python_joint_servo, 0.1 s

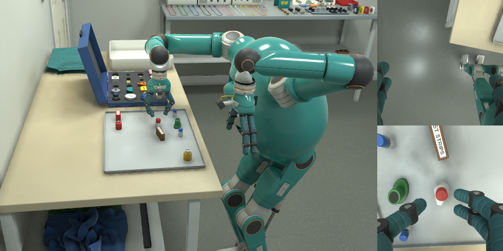R joints 99 48 -61 109 -90 99 -89, 444 -68 73, 0 1 -100, 99 -16 0, 36, tips 0 -27 146, 12 26 147, -12 26 146. L joints 73 128 -39 120 -56 90 -67, 325 425 212, 1 0 -100, 0 -100 0, 126, tips 0 75 145, 12 -74 147, -12 -74 147. Torso joints 419. Base. Camera 825 1433 827, -28 -84 -46, -95 30 4
right.servo_j([1.729, 0.842, -1.060, 1.909, -1.572, 1.724, -1.551])
right.gripper.move(0.036)
right.move_thumb(0.000, -0.027, 0.146)
right.move_index(0.012, 0.026, 0.147)
right.move_middle(-0.012, 0.026, 0.146)
left.servo_j([1.274, 2.242, -0.675, 2.090, -0.986, 1.572, -1.172])
left.gripper.move(0.126)
left.move_thumb(0.000, 0.075, 0.145)
left.move_index(0.012, -0.074, 0.147)
left.move_middle(-0.012, -0.074, 0.147)
torso.move(0.419)
base.move(0.000, 0.000, 0.000)

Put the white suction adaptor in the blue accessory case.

right.servo_j([1.724, 0.843, -1.062, 1.910, -1.577, 1.720, -1.551])
right.move_thumb(0.000, -0.027, 0.145)
right.move_index(0.012, 0.027, 0.147)
right.move_middle(-0.012, 0.025, 0.146)
